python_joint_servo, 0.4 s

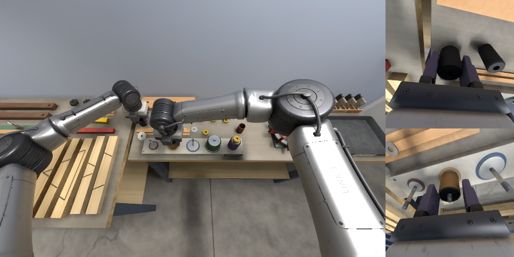R joints 94 4 -105 93 -86 75 -87, 457 84 941, 0 0 -100, -9 -100 0, 45. L joints 75 40 -84 86 79 -86 46, 585 240 895, 0 0 -100, -1 -100 0, 39. Torso joints 399. Base. Head 0 61. Camera 226 0 1450, 49 0 -87, 0 -100 0
right.servo_j([1.648, 0.069, -1.837, 1.623, -1.507, 1.307, -1.516])
right.gripper.move(0.045)
left.servo_j([1.307, 0.698, -1.464, 1.502, 1.372, -1.492, 0.795])
left.gripper.move(0.039)
torso.move(0.399)
base.move(0.000, 0.000, 0.000)
head.move(0.000, 1.061)

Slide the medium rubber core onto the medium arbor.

right.servo_j([1.697, 0.198, -1.802, 1.631, -1.458, 1.358, -1.605])
right.gripper.move(0.058)
left.servo_j([1.351, 0.682, -1.435, 1.603, 1.400, -1.572, 0.904])
left.gripper.move(0.035)
